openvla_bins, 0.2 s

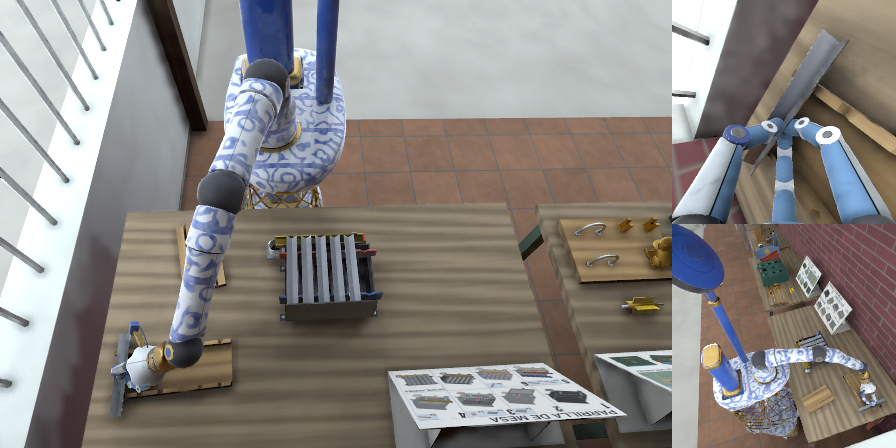R -495 357 1011, -74 40 54, 66 28 69, 0, tips 0 -8 146, 5 4 145, -5 4 146. Base. Camera 1114, 6 -48 -87

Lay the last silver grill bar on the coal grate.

131 118 110 128 128 128 44 128 128 128 128 128 128 128 128 128 128 128 128
